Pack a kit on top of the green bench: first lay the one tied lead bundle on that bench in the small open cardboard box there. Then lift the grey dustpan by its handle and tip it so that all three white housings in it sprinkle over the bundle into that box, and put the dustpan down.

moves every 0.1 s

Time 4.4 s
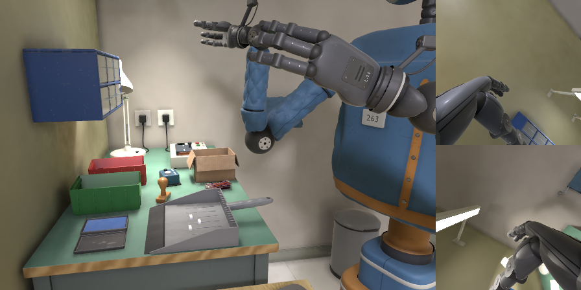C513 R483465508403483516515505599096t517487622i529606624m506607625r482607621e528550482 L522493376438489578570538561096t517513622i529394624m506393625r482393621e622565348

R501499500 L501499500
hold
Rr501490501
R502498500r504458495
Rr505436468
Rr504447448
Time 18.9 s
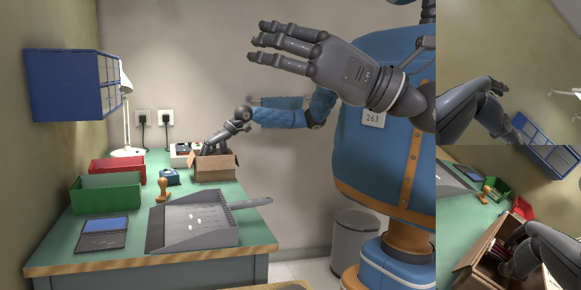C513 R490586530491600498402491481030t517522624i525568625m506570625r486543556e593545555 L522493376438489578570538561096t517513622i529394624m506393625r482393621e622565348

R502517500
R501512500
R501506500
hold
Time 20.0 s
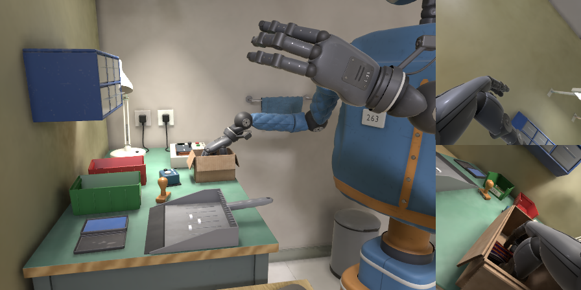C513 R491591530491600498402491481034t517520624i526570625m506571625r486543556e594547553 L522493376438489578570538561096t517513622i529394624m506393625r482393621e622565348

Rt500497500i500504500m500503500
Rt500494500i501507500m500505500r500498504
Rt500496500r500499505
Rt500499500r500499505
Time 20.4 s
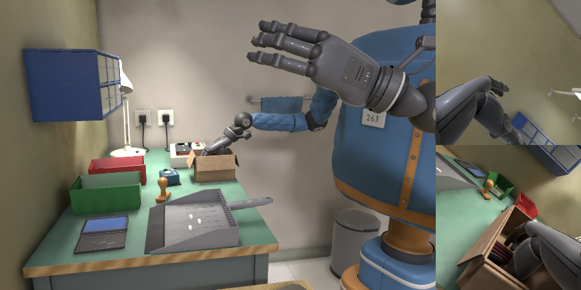C513 R491591530491600498402491481044t517516624i526576625m506576625r487542559e594547553 L522493376438489578570538561096t517513622i529394624m506393625r482393621e622565348

Ri500501500r500499506
R501491500r500499505
R501481500r500499504
R501468500
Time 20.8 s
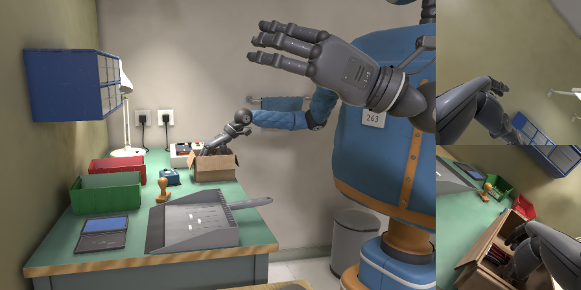C513 R491586530491600498402491481044t517516624i526577625m506577625r487541566e593546554 L522493376438489578570538561096t517513622i529394624m506393625r482393621e622565348

R501457500r500500501
R502449499r500500501
R502447498499499500500
R504454489498495501500
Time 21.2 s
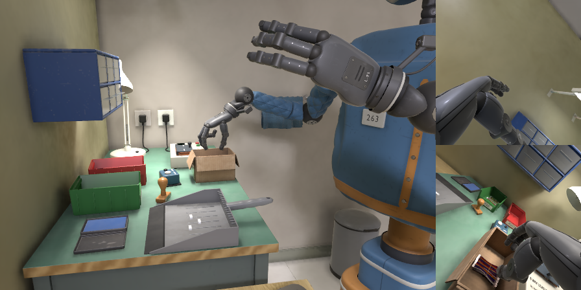C513 R491565529491600497403490479044t517517624i526577625m506577625r487540567e590540558 L522493376438489578570538561096t517513622i529394624m506393625r482393621e622565348

R508467475496489501500
R511483466495484502500
R512495463495483503500e501500500
R513502463494483503500e502502499
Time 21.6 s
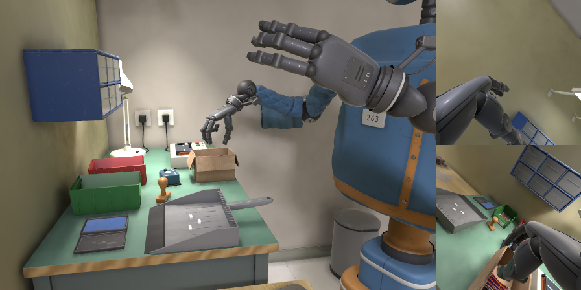C513 R495560515489599488410485459044t517517624i526577625m506577625r487540567e589539559 L522493376438489578570538561096t517513622i529394624m506393625r482393621e622565348

R513504463494482503500e500503498
R512505463494482503500
R512504462494483503500
R512504462494483503500
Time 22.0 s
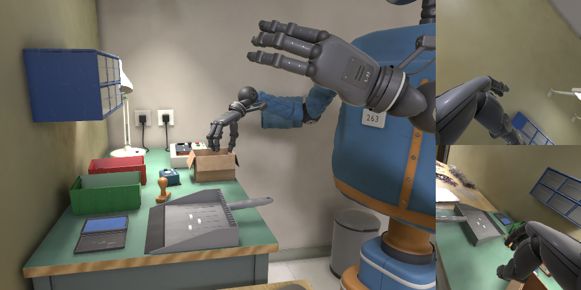C513 R500562498490597477425477438044t517517624i526577625m506577625r487540567e589540558 L522493376438489578570538561096t517513622i529394624m506393625r482393621e621565348

R512504462494483503500
R512504463494483503500
R512504463494483503500
R511504463494482503500
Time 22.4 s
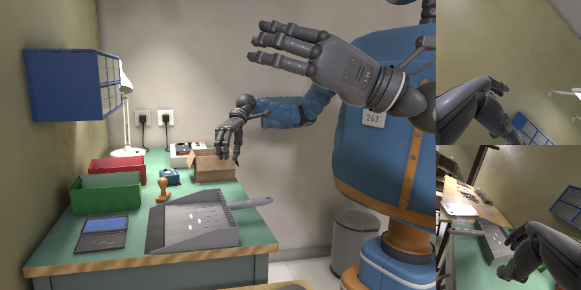C513 R505564481493594466444468423044t517517624i526577625m506577625r487540567e584542557 L522493376438489578570538561096t517513622i529394624m506393625r482393621e621565348

R511505462494482502500
R512505462494483502500
R512504463494483503500
R512504463494483503500
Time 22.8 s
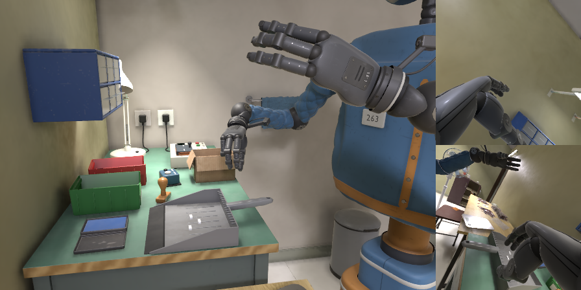C513 R510567464500590457468460414044t517517624i526577625m506577625r487540567e575545554 L522493376438489578570538561096t517513622i529394624m506393625r482393621e621565348

R511504462494483503500
R511504462494483503500
R512504462494483503500
R511504464494483503500
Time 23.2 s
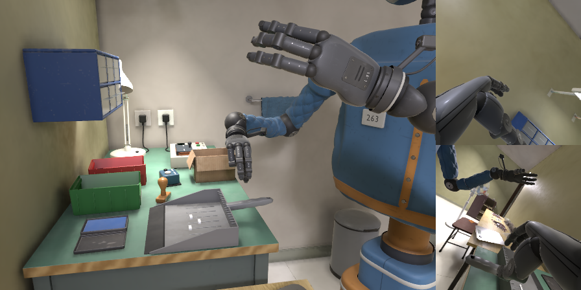C513 R515569448508587451492451413044t517517624i526577625m506577625r487540567e565550546 L522493376438489578570538561096t517513622i529394624m506393625r482393621e621565348

R510504465494484503500
R509503471495487502500
R507502479497490501500
R505500488498494501500
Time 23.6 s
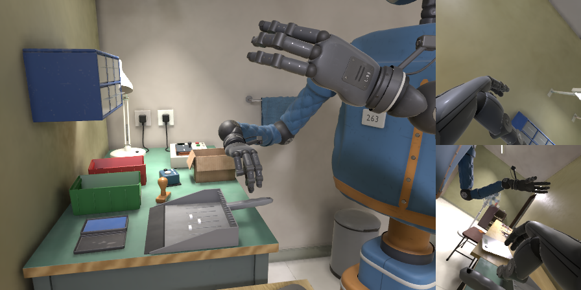C513 R518571436515584448509446416044t517517624i526577625m506577625r487540567e557556536 L522493376438489578570538561096t517513622i529394624m506393625r482393621e621565348

R503499495
hold
hold
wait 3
R500499501
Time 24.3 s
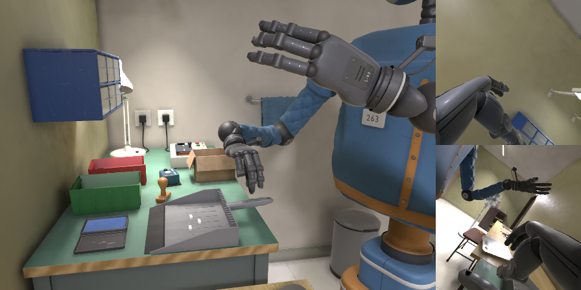C513 R518571436515583447510445417044t517517624i526577625m506577625r487540567e557557534 L522493376438489578570538561096t517513622i529394624m506393625r482393621e622565348

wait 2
Rm500500499
Rt506503500i500505500m500501500
Rt531517498i502522498m500514502r500499508
Rt550539485i504543490m500540500r500510534
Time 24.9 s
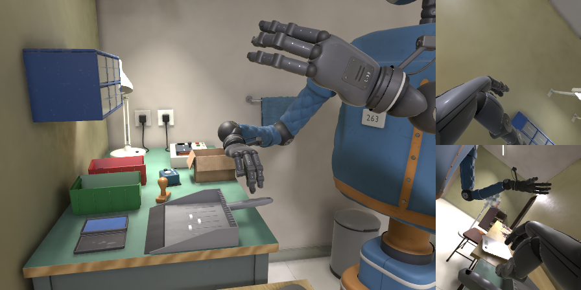C513 R518571436515584447510445417045t526520624i527584625m506580626r487540568e557557535 L522493376438489578570538561096t517513622i529394624m506393625r482393621e622565348

Rt548559468i506552479m500560488r496552552
Rt519567456i504540477m500558477r492593530
Rt488555462i503524481m500537478r492593498
Rt487528480i501509492m500512490r495550486
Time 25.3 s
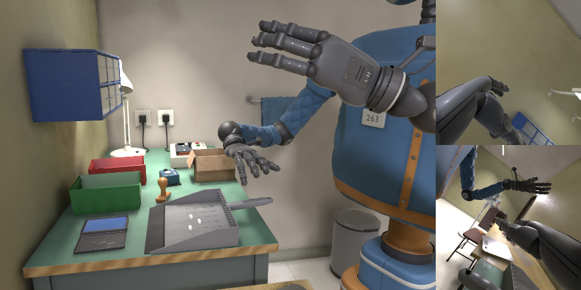C513 R518571436515584447510445417039t575582588i532634605m506642612r482606620e557557535 L522493376438489578570538561096t517513622i529394624m506393625r482393621e622565348

Ri500499500m500500499r498516489
Ri498481512m500487509r500498501
Rt502498501i496458512m500465513r502480509
Rt503496503i495450503m500448507r504458508
